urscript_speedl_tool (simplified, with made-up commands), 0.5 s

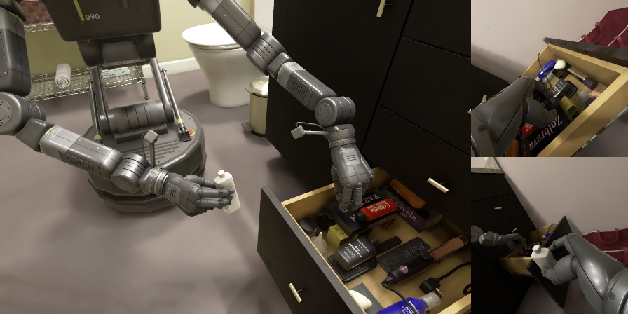R -32 481 463, 86 37 35, 43 -17 -89, 19, tips 15 32 124, 24 65 125, 7 66 126, -10 43 56, -22 42 51. L 259 522 461, 10 99 -10, -19 12 97, 12, tips 15 -33 124, 24 -58 125, 6 -61 125, -10 -43 56, -22 -42 51. Camera 920, -1 63 77, 100 1 0

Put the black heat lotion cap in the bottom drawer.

right: speedl(in_tool([0.000, 0.000, 0.000, 0.00, 0.00, 0.00]), a=5)
right: rq_move(244)
right: set_thumb([0.000, 0.000, 0.000])
right: set_index([0.000, 0.000, 0.000])
right: set_middle([0.000, 0.000, 0.000])
right: set_ring([0.000, 0.000, 0.000])
right: set_little([0.000, 0.000, 0.000])
left: speedl(in_tool([-0.011, 0.005, 0.039, -0.02, 0.00, 0.00]), a=5)
left: rq_move(254)
left: set_thumb([0.000, 0.000, 0.000])
left: set_index([0.000, 0.000, 0.000])
left: set_middle([0.000, 0.000, 0.000])
left: set_ring([0.000, 0.000, 0.000])
left: set_little([0.000, 0.000, 0.000])
